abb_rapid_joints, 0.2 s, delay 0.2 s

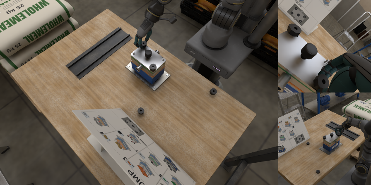R joints -9 -5 -42 119 24 32 -42, 428 -178 981, 1 0 -100, 99 -14 1, 20, tips 5 22 103, 19 53 105, 5 55 105. Torso joints 488. Base. Camera 825 200 1603, -30 -32 -90, -70 72 -2
MoveAbsJ [-8.8,-4.5,-41.6,119.0,23.6,32.3,-42.1], vmax, fine, tool0;
g_MoveTo 19.9;
Set_thumb [4.6,21.9,103.3];
Set_index [19.1,53.4,105.2];
Set_middle [5.5,55.3,104.7];
Set_torso [487.7];
Set_base [0.0,0.0,0.0];

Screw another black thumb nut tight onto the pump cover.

MoveAbsJ [-8.5,-5.3,-40.9,119.7,21.5,31.1,-39.0], vmax, fine, tool0;
g_MoveTo 0.0;
Set_thumb [25.7,51.4,91.2];
Set_index [16.7,35.7,98.1];
Set_middle [4.3,37.9,96.6];
Set_base [0.1,0.0,0.0];
